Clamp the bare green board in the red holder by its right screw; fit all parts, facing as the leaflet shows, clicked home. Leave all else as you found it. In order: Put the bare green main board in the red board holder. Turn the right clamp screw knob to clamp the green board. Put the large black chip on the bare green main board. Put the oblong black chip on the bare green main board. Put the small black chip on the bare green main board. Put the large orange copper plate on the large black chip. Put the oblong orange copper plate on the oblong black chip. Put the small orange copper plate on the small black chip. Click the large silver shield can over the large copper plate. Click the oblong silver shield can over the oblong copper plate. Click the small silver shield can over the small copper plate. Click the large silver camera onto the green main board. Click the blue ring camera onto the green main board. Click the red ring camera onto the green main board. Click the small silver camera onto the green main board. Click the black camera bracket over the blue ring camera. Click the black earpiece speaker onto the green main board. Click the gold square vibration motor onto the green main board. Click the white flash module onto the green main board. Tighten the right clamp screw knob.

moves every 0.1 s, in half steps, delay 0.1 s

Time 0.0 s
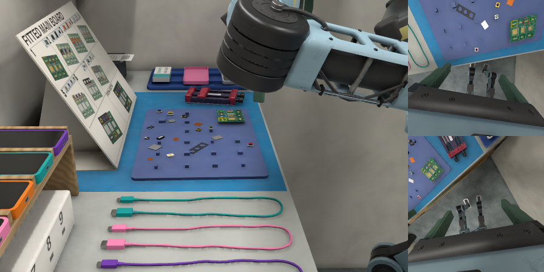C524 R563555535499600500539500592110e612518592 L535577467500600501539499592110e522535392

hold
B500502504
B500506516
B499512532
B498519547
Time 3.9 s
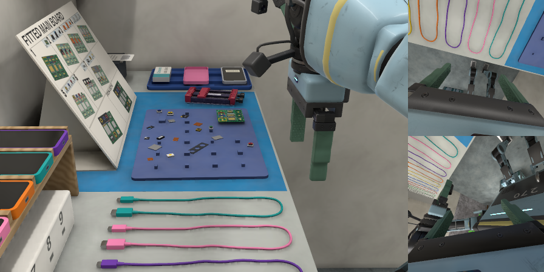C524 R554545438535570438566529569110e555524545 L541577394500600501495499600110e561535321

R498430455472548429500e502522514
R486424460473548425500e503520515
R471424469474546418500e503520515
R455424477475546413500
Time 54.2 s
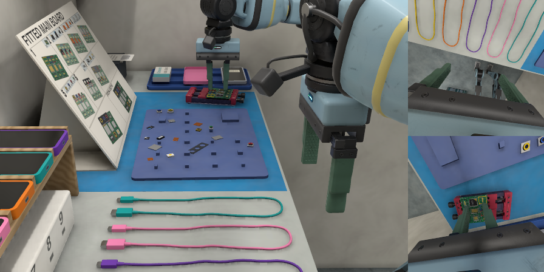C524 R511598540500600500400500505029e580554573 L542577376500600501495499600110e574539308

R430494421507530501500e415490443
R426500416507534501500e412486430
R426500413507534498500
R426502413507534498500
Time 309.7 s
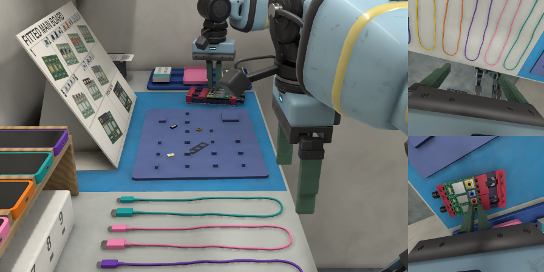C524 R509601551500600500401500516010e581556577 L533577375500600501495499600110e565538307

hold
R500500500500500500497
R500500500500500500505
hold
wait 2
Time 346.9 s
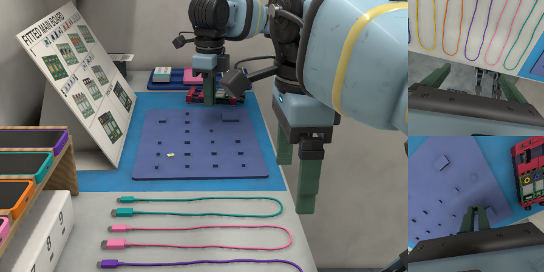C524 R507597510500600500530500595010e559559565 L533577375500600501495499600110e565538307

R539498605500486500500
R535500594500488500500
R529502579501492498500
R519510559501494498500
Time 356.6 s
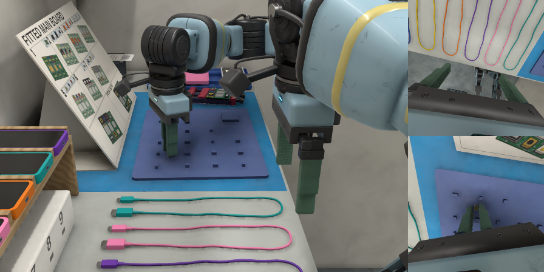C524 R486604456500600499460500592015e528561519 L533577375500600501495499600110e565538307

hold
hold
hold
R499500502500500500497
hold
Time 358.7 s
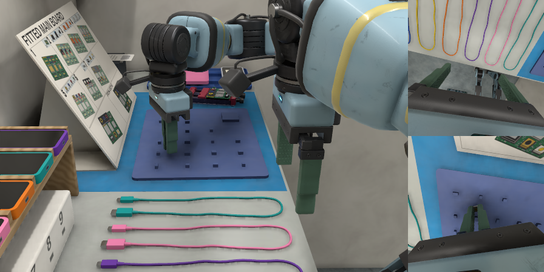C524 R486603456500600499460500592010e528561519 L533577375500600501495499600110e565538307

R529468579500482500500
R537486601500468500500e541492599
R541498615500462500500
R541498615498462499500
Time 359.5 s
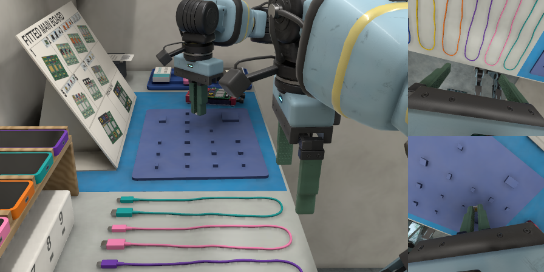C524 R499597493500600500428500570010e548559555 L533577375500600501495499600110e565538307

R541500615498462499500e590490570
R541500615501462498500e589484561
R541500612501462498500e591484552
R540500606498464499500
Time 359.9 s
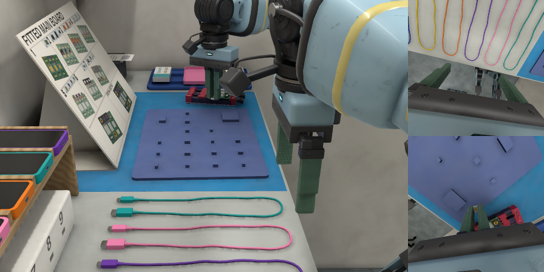C524 R508597518499600499412500547010e567557571 L533577375500600501495499600110e565538307

R535498597500468500500
R532504582501474498500
R521508560500482500500
R513514538500490500500
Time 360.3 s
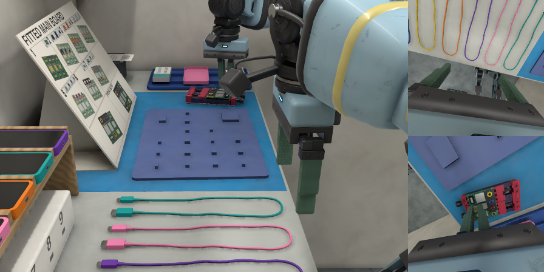C524 R517597542500600500402500521010e584555578 L533577375500600501495499600110e565538307

R508512519
hold
hold
hold
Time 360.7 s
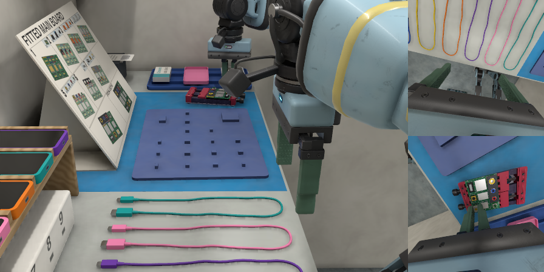C524 R519599548500600500401500517010e589554580 L533577375500600501495499600110e565538307

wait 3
R500502500500498500500
R499506502
R499506502
R500506500
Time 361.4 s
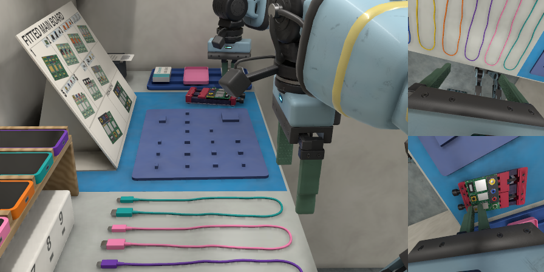C524 R519600548500600500401500516010e589554580 L533577375500600501495499600110e565538307

hold
R502504501
hold
hold
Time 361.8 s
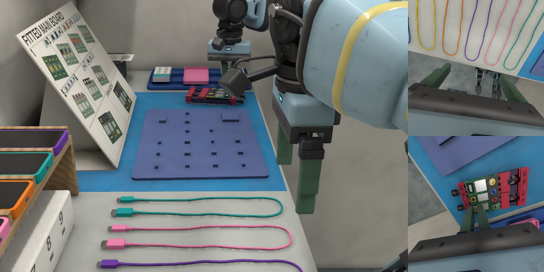C524 R519601548500600500401500516010e589554580 L533577375500600501495499600110e565538307

hold
R500500500500500500497
R500502500500500500505
hold
R500500500
hold
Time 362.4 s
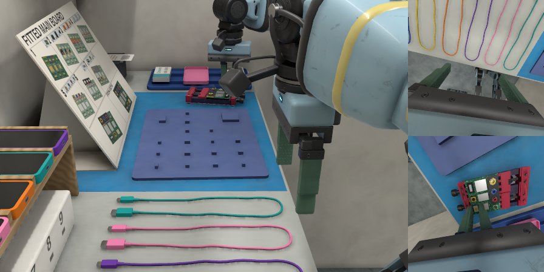C524 R519601548500600500401500516014e589554580 L533577375500600501495499600110e565538307

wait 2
R500498500500500500508
R500488500
R500480500
R500484500
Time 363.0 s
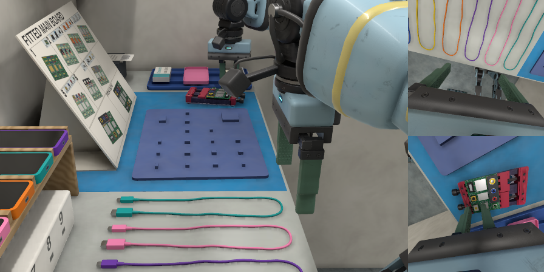C524 R519599548500600500401500516023e589554580 L533577375500600501495499600110e565538307

hold
hold
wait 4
R500500500500500500477
hold
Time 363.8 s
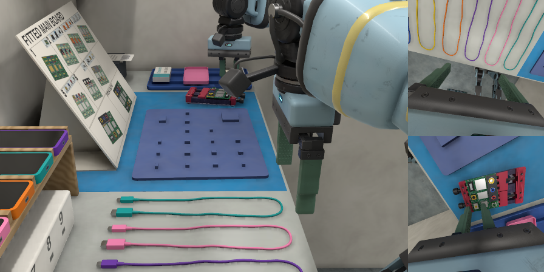C524 R519598548500600500401500516023e589554580 L533577375500600501495499600110e565538307

hold
hold
R500504500
R500510500
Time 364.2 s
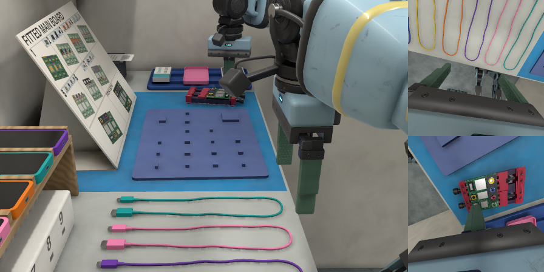C524 R519598548500600500401500516000e589554580 L533577375500600501495499600110e565538307

R500514500
R500512500
R500510500
R500510500
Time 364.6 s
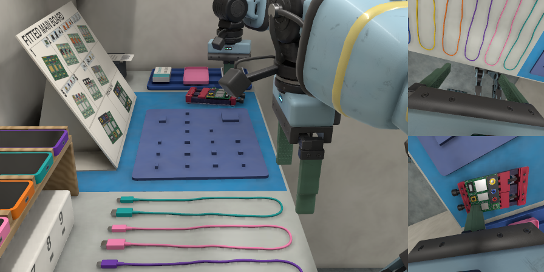C524 R519601548500600500401500516000e589554580 L533577375500600501495499600110e565538307

R500512500
R500520500
R500522500
R500522500
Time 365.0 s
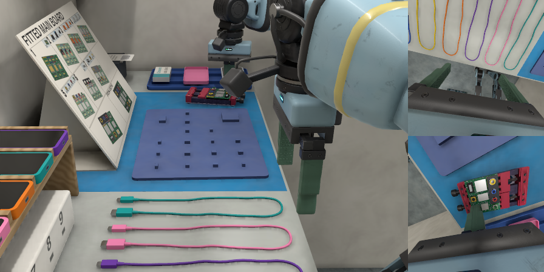C524 R519601548499600500401499516000e589554580 L533577375500600501495499600110e565538307

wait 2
R500506500
R500490497500498497520
R498480493
R499476489
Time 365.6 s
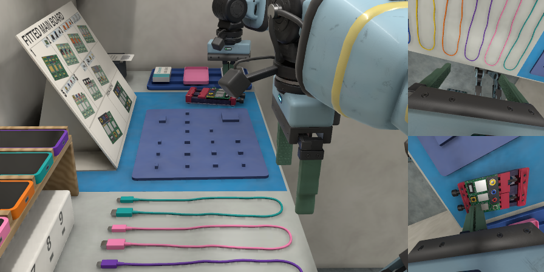C524 R519600547500600500401500515009e588555580 L533577376500600501495499600110e565538307

R499484492
hold
hold
hold
hold
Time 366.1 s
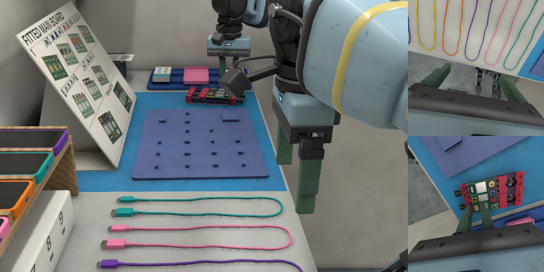C524 R519597546500600500401500515020e587554579 L533577375500600501495499600110e565538307

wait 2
R504500498502522501504
R508500499502544501500
R513498500500560500500
R516498500500570500500
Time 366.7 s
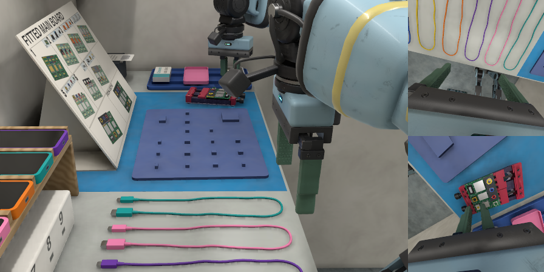C524 R519597546500600500405500531020e588554579 L533577375500600501495499600110e565538307

R517498498500576500500
R517498498500578500500
R517498498502578501500
R517498498503578500500
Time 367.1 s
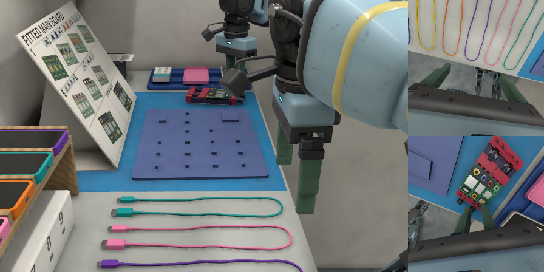C524 R523597545500600500435500576024e591554580 L533577375500600501495499600110e565538307

R516498500500576500500
R514500498500570500500
R514502498500562500500
R511502499500552500500
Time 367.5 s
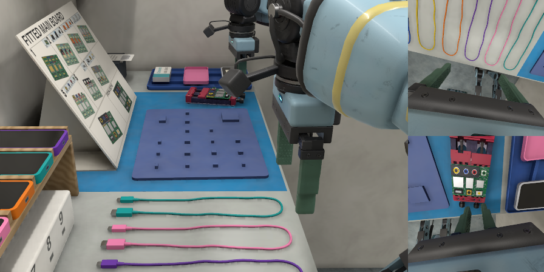C524 R527596545500600500491500600024e594553581 L533577375500600501495499600110e565538307

R508508499500538500500
R506514499500522500500
R504510501500510500500
hold
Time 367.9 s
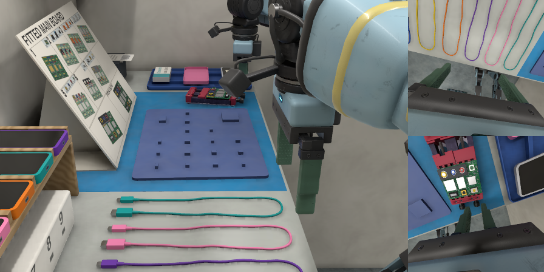C524 R528598545500600500515500599024e596552581 L533577375500600501495499600110e565538307

R500500500
hold
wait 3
R498506499522500495497
R498512496545500492500
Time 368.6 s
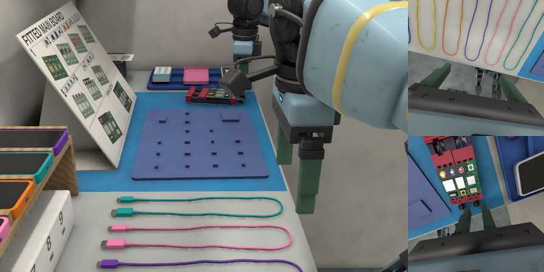C524 R529599545500600502516498599024e596552581 L533577375500600501495499600110e565538307

R497514495552500493500
R498516496550500492500
R502520501539500493500e445510482
R502524507524500496496
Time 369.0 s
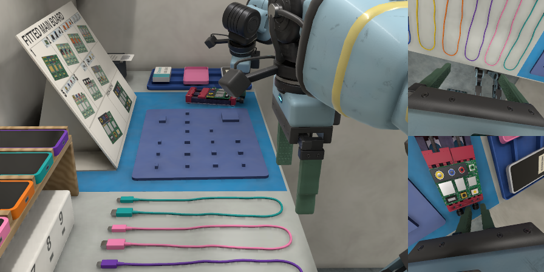C524 R528601544506594534515466593021e582558577 L533577375500600501495499600110e565538307

R501516508512500497500
R502510504506500499496
hold
R500502500500500500496
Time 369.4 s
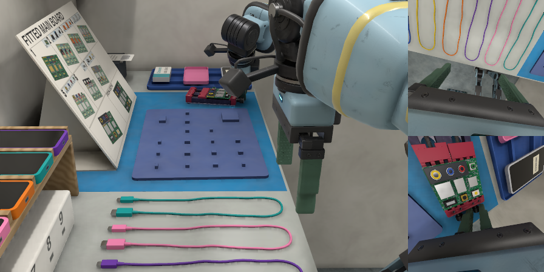C524 R528605546507589545515454588015e578559576 L533577375500600501495499600110e565538307

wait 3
R500502500497500500500
R500502500485500503500
R500504500467500507500
R500504500455500508500
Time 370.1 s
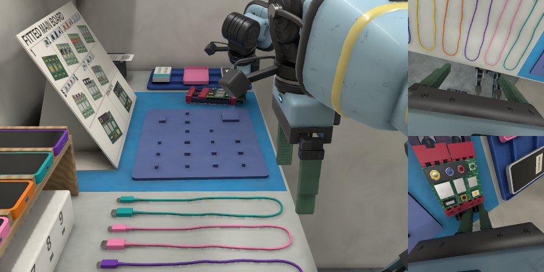C524 R528605546507590542515457589015e580558577 L533577375500600501495499600110e565538307

R500504500454500507500
R501504498454500507500
R501504498453500508500
R501502498453500508500
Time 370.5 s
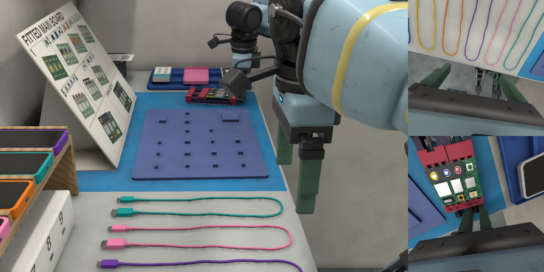C524 R528605545501600506516494598014e593554581 L533577375500600501495499600110e565538307

R501502498454502507500
R501502498454502507500
R500502500453500508500
R500502500455500508500
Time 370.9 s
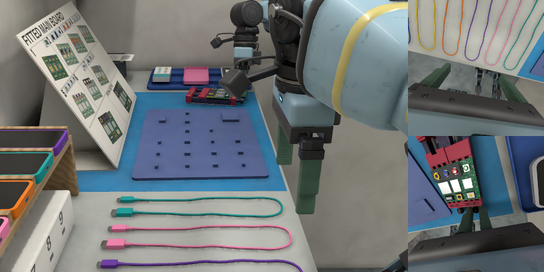C524 R528605545496596471516529594015e604551582 L533577375500600501495499600110e565538307

R500502500455502508500
R499502502468502505500
R500502503488502503510
R499502502499500502506
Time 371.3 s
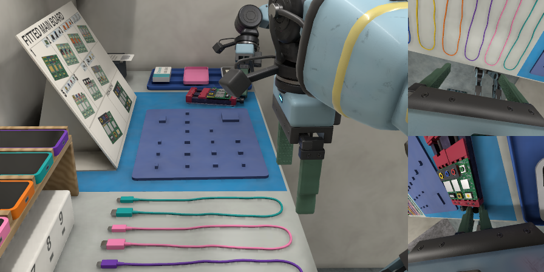C524 R528605545492584447514554583016e609550582 L533577375500600501495499600110e565538307

R500504503500500500500
hold
R500502503
R501494506515500497500
